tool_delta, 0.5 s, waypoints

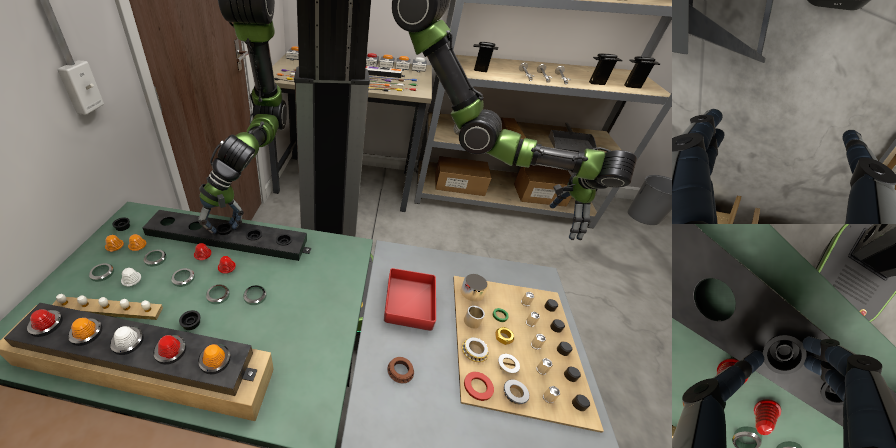R -310 713 822, -2 100 2, 84 1 54, 42, tips 0 -31 146, 12 29 147, -12 29 147. L 726 703 877, 0 100 0, -1 0 100, 126, tips 0 75 145, 12 -74 147, -12 -74 147. Camera 761, 2 65 76, 100 -3 0

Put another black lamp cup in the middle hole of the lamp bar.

R478484479500500501523t500488500i500513499m500512500 L500500499500500500500
